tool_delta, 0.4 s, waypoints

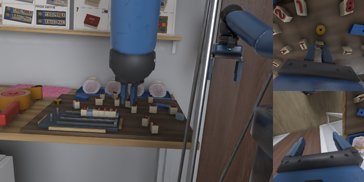R 335 152 853, 0 100 0, -100 0 6, 94. L -15 253 809, -1 100 1, 91 1 -42, 25. Base. Camera 288, 1 25 97, 100 -6 0

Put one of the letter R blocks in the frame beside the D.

R500500500500500500500 L500500470500500500487 B500500500
